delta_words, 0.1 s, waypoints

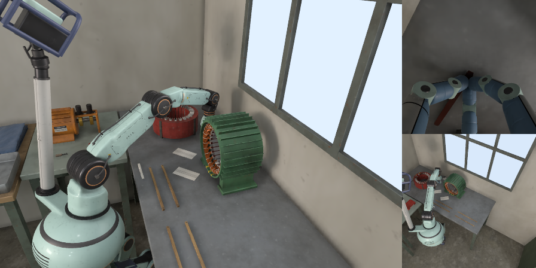R 60 795 1335, 0 100 0, -90 0 -44, 0, tips 0 -9 146, 6 4 146, -6 4 146. Base. Camera 810, 1 50 87, 100 -2 0

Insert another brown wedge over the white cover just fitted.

R up 25 tipaway 0t500507496i491494494m509494494 B500499500
